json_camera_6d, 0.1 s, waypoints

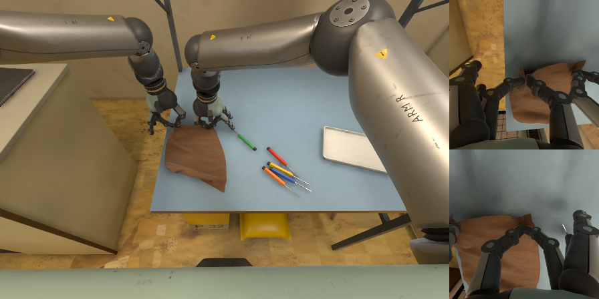R -57 -87 728, -4 46 89, 98 -17 13, 0, tips 0 -8 145, 23 86 142, 0 3 147, -23 83 143. L -180 -89 713, 13 61 78, 99 -11 -8, 0, tips 0 11 143, 23 -77 145, 0 -6 142, -23 -78 145. Base. Camera 577, 0 -57 -82
{"right": {"position": [-0.057, -0.087, 0.728], "rotation": [-0.208, -0.872, 0.443, 0.977, -0.167, 0.130], "gripper": 0.000, "thumb": [0.000, -0.008, 0.145], "index": [0.023, 0.086, 0.142], "middle": [0.000, 0.003, 0.147], "ring": [-0.023, 0.083, 0.143]}, "left": {"position": [-0.180, -0.089, 0.713], "rotation": [-0.033, -0.788, 0.615, 0.991, -0.107, -0.083], "gripper": 0.000, "thumb": [0.000, 0.011, 0.143], "index": [0.023, -0.077, 0.145], "middle": [0.000, -0.006, 0.142], "ring": [-0.023, -0.078, 0.145]}, "base": [0.000, 0.000, 0.000]}

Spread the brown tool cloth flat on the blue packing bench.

{"right": {"position": [-0.051, -0.089, 0.711], "rotation": [-0.135, -0.883, 0.449, 0.990, -0.097, 0.106], "gripper": 0.000, "thumb": [0.000, 0.014, 0.133], "index": [0.023, 0.084, 0.143], "middle": [0.000, -0.031, 0.124], "ring": [-0.023, 0.080, 0.144]}, "left": {"position": [-0.177, -0.089, 0.704], "rotation": [-0.034, -0.787, 0.615, 0.994, -0.092, -0.062], "gripper": 0.000, "thumb": [0.000, -0.010, 0.131], "index": [0.023, -0.078, 0.145], "middle": [0.000, 0.022, 0.126], "ring": [-0.023, -0.078, 0.145]}, "base": [0.000, 0.000, 0.000]}
